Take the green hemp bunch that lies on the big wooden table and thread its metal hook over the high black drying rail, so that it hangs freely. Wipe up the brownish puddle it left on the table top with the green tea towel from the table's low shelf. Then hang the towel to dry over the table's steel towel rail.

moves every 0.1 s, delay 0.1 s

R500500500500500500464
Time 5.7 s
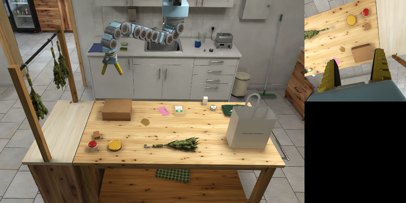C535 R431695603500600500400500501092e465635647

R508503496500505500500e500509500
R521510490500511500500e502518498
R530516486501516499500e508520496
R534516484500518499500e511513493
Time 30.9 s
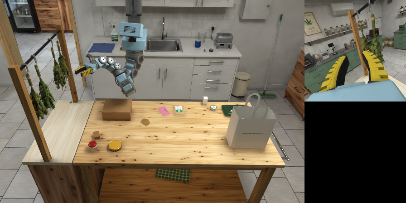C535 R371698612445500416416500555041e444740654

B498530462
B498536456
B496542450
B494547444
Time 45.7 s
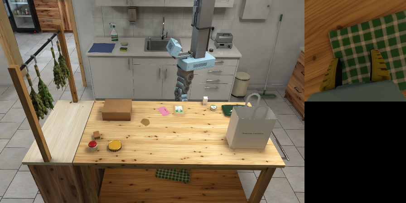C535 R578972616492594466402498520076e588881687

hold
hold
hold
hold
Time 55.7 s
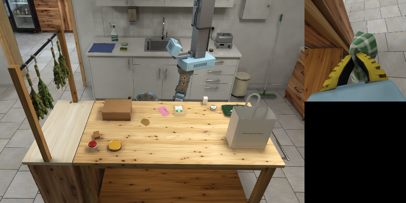C535 R430887757430570485479500598002e520866741

R474457513499503504500
R474455512499503505500
R474456512499503505500
R480465509
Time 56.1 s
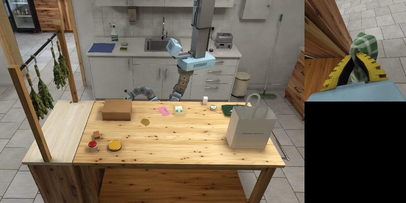C535 R420870762426566488483500599002e511858744

R491484504
R499497500500500501500
hold
hold
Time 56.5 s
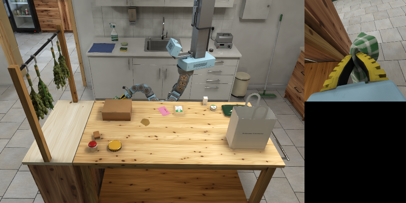C535 R416863764425565488484500599002e505853747

hold
hold
R499500500
hold
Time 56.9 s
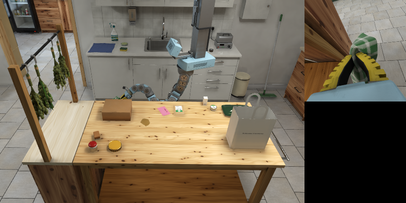C535 R416863764425565488484500599002e505853747

R499499500
hold
hold
hold
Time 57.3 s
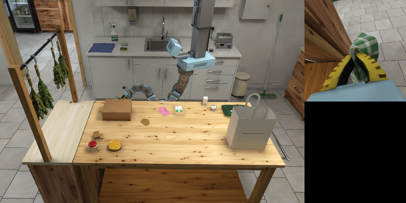C535 R416863764425565488484500599002e505853747

hold
hold
hold
R500498500
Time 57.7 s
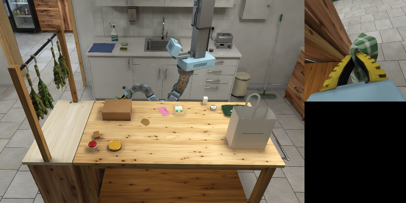C535 R416863764425565488484500599002e505853747

R500495500e500493498
R500491500e500489498
R500488500e500487499
R500486501e500486500
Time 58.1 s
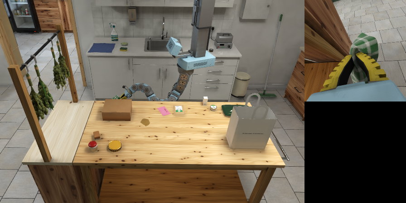C535 R416860764425564488484500599002e505851746

R500483500e500482500
R500480500e500479500
R500477500e500477500
R500474500e499476500
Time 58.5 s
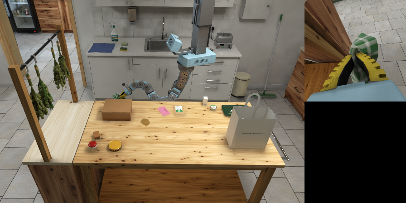C535 R416852764425565488484500599002e505843746

R500472500e497475500
R500477500e499478500
R500480500e500479500
R500479500e500478500
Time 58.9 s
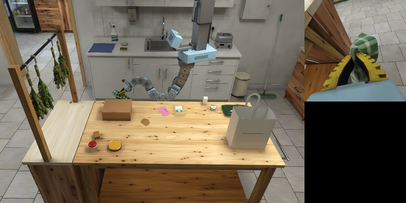C535 R416841764425564488484500599002e504832746

R500478500e500478500
R500478500e500479500
R500479500e499479500
R500480500e500480500
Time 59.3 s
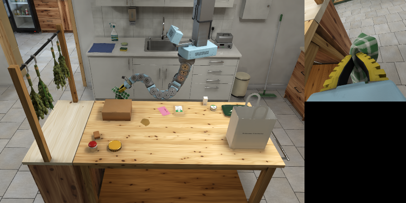C535 R416831764425564488484500599002e504823746

R500481500e501480500
R500480500e500479500
R500478500e499478500
R500478500e500479500
